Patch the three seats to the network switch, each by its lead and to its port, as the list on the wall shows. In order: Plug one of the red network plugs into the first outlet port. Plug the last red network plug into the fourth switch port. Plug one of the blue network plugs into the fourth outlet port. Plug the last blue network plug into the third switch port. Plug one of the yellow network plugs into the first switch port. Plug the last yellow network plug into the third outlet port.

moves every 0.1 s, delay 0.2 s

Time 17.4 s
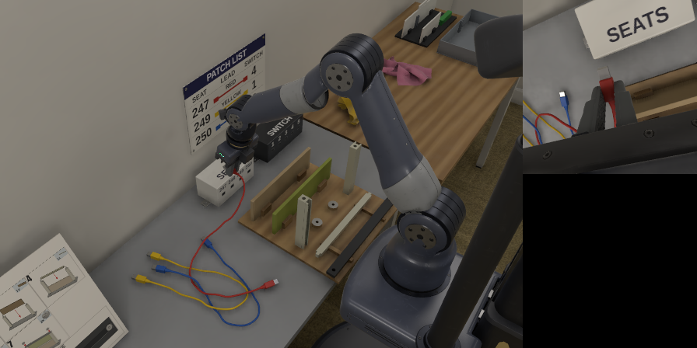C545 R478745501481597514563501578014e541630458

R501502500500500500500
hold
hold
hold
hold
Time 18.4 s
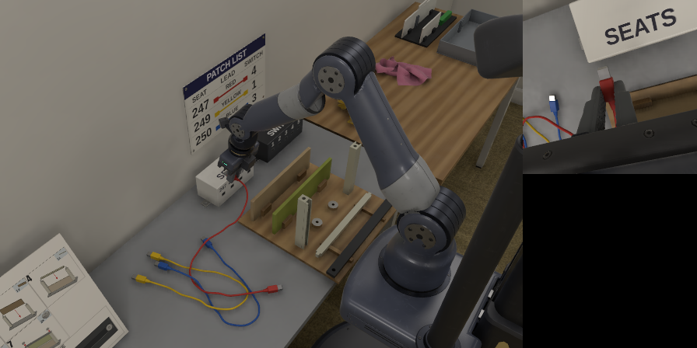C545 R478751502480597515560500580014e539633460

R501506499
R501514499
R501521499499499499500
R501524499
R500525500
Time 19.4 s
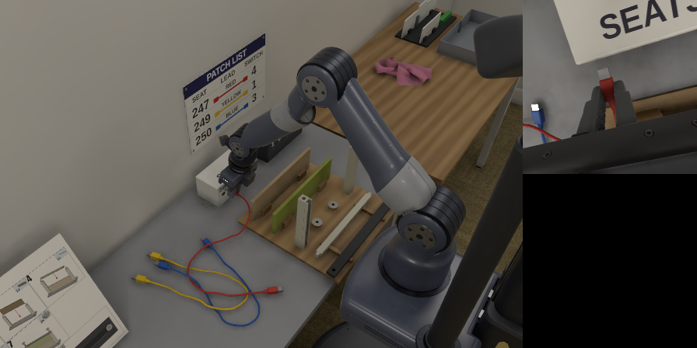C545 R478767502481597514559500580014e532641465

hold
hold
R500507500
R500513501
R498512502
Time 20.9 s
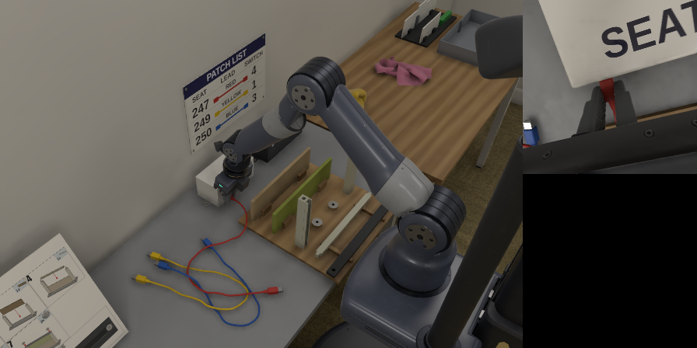C545 R474774504483598514560499580014e527649468

hold
hold
R489499509
R487499511
hold
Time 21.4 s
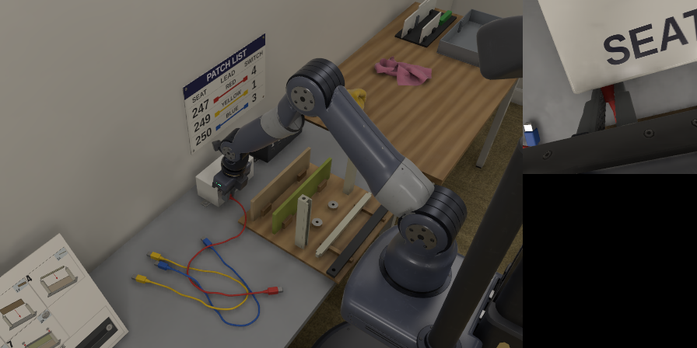C545 R474774505484598513559499580014e527650468

hold
hold
R491498507
R495498504
R499498502
R502497500
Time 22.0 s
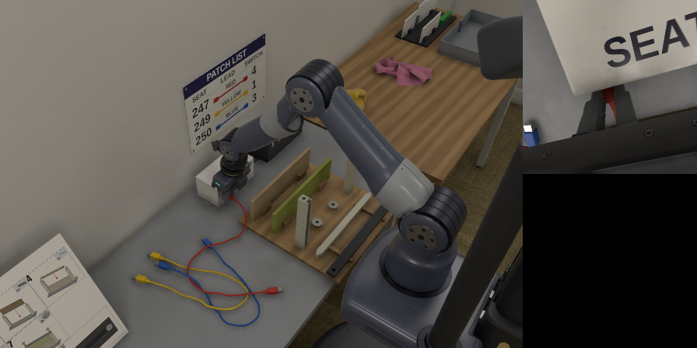C545 R473774505485598512559499580014e526650469

R502497499
hold
hold
R502497499500500501512
hold
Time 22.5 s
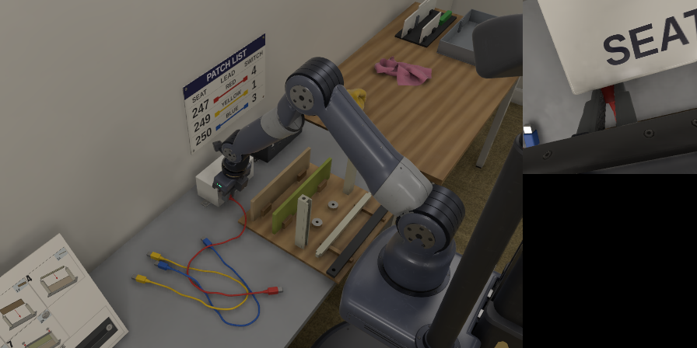C545 R473774505483597514560499580014e527649468

hold
hold
R500494500
R501484500
R502470497500502500500
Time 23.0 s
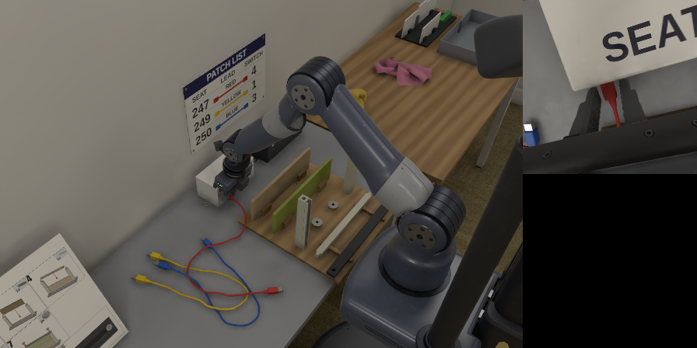C545 R474773505482597514560499580026e527648468

R504457493499506499500
R507455483498514498503
R512463471497523497500
R514473464496530496500
R515480461497533496500
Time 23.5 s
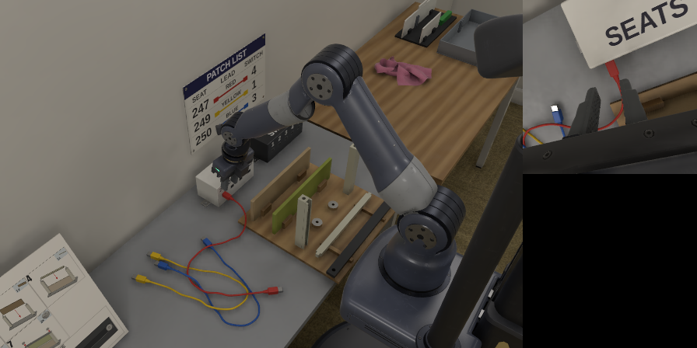C545 R476755500486598515571500570029e534637461

R516486461498533495500
R516489461499533496500
R516490461500534496500
R516492461501534496500
R515496461502533496500
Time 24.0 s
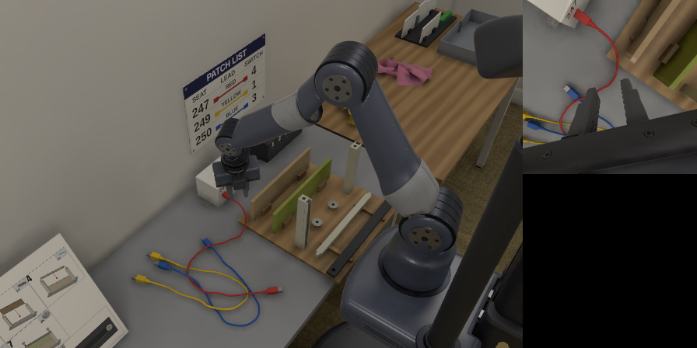C545 R484746479502599515598495517029e538628448

R515498462503532496500
R516501461504533496503
R515503461505533496500
R515506461506532495500
R515509461507532495500
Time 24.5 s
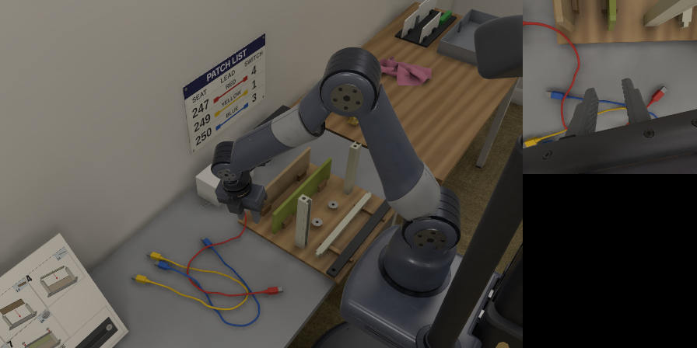C545 R492745458519597515590489457032e539626438

R516512461508532496500
R516514461510532496500
R514522464510529496500
R511532471508524497500
R508534480506516498500
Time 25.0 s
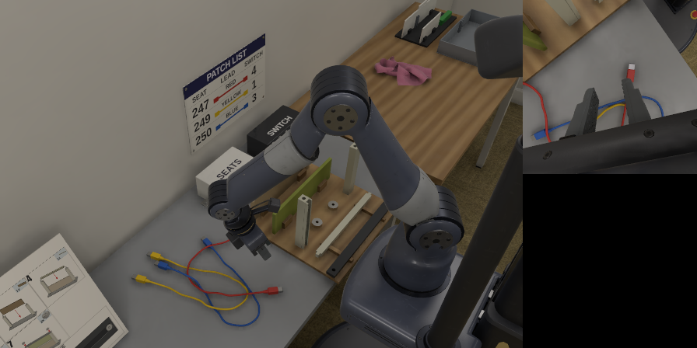C545 R501751437535593514549495413032e533628429

R504528491503508499500
R501516498
R501507501
hold
R501499500500500500500
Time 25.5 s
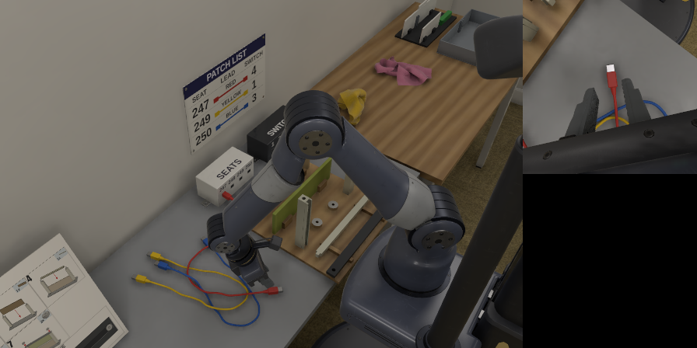C545 R503765430540591513531500405032e522638424

R501499500
hold
hold
hold
R501500502
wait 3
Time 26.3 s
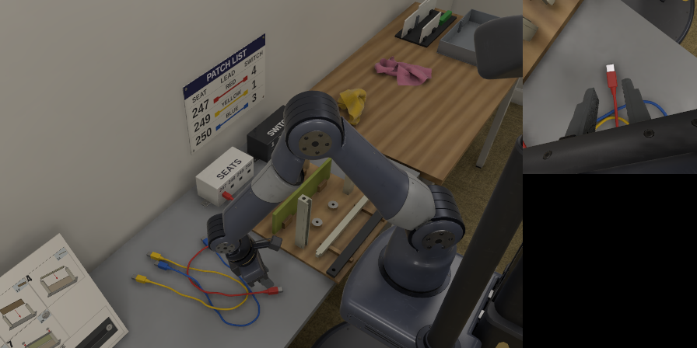C545 R503765430540591513531500405032e522638424

R504509501
R507521502499498500500
R509529503499498501500
R508531502500498501500
R506526501
R503518501
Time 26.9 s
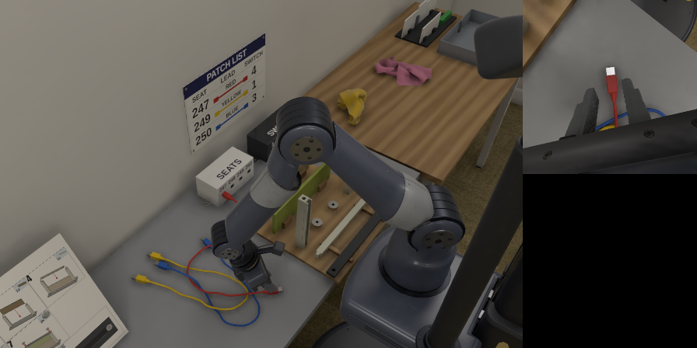C545 R506773431540591513533500405032e518643424

R502508501
hold
R501501500
R501501500499500500468
hold
hold
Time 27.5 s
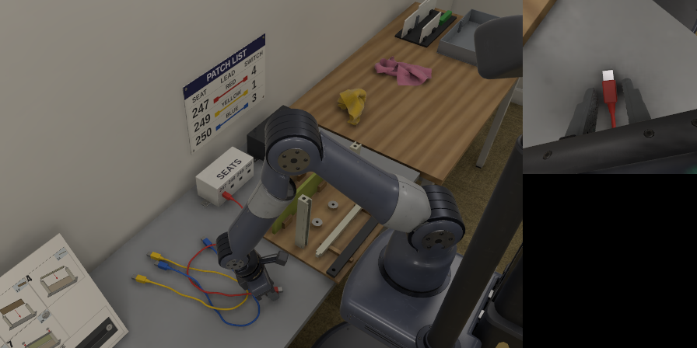C545 R507781431539591514534500406032e514648424

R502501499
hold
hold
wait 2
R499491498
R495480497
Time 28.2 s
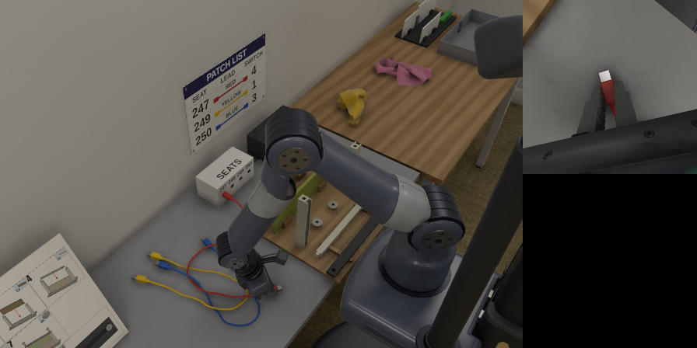C545 R507781431539591514534500406014e514648424

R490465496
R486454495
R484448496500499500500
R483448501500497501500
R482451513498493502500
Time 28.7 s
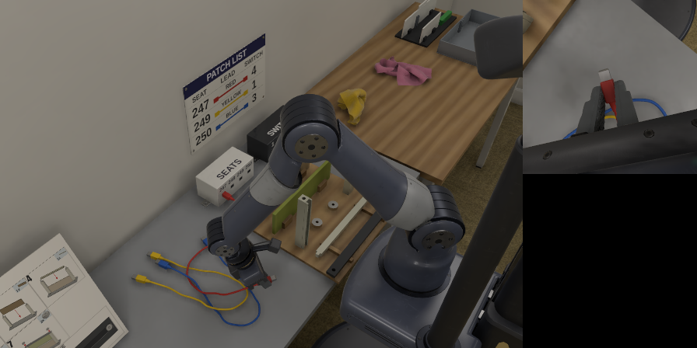C545 R502765429539591513534499406015e521640424

R481458527496489502500
R481468540495485503500
R481475548495481505500
R483479551496480505500
R484480552497479505500
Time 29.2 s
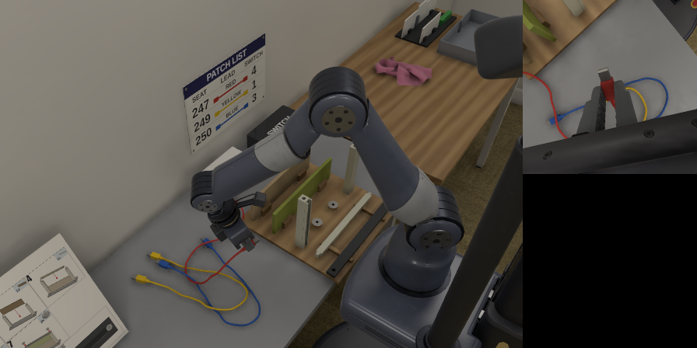C545 R492744439533593514548496413014e532629428

R487481553497478505500
R491483553497477505500
R497486555498477505500
R503489556499476505500
R509492556499476504500
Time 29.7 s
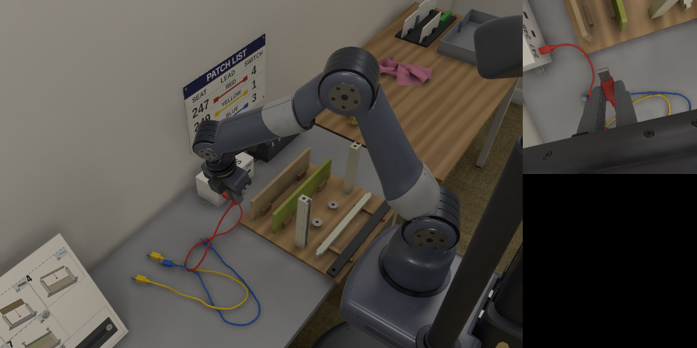C545 R483733470517597518581496442014e538626439

R514495554500476504500
R518498553501476504500
R522500551502477504500
R525502549502478503500
R527503547503479503500
